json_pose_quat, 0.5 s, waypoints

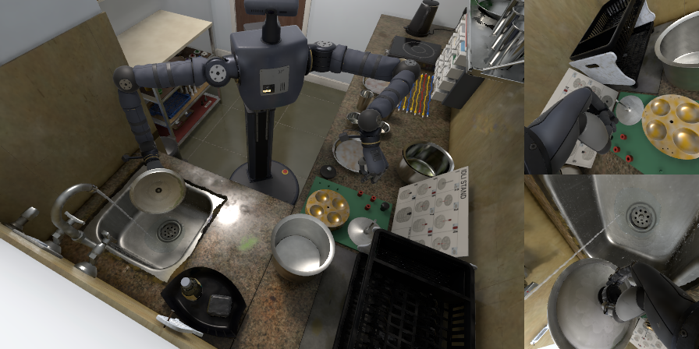R 330 -560 114, 91 21 36, 38 -3 -93, 30, tips 14 27 124, 24 70 125, 6 74 125, -10 43 56, -22 42 51. L 585 208 244, 1 0 -100, -100 -9 0, 0, tips 21 -44 80, 17 -47 124, 6 -44 75, -10 -40 66, -22 -39 60. Base. Camera 1012 -303 1028, -56 16 -81, 26 96 1
{"right": {"position": [0.330, -0.560, 0.114], "rotation": [0.617, -0.462, 0.325, -0.548], "gripper": 0.030, "thumb": [0.014, 0.027, 0.124], "index": [0.024, 0.070, 0.125], "middle": [0.006, 0.074, 0.125], "ring": [-0.010, 0.043, 0.056], "little": [-0.022, 0.042, 0.051]}, "left": {"position": [0.585, 0.208, 0.244], "rotation": [0.000, 0.737, -0.676, 0.004], "gripper": 0.000, "thumb": [0.021, -0.044, 0.080], "index": [0.017, -0.047, 0.124], "middle": [0.006, -0.044, 0.075], "ring": [-0.010, -0.040, 0.066], "little": [-0.022, -0.039, 0.060]}, "base": [0.000, 0.000, 0.000]}

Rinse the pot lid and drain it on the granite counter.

{"right": {"position": [0.326, -0.542, 0.122], "rotation": [0.729, -0.464, 0.269, -0.426], "gripper": 0.016, "thumb": [0.018, 0.055, 0.114], "index": [0.022, 0.055, 0.121], "middle": [0.006, 0.061, 0.121], "little": [-0.021, 0.041, 0.051]}, "left": {"position": [0.585, 0.209, 0.244], "index": [0.017, -0.048, 0.125], "middle": [0.006, -0.044, 0.074]}}
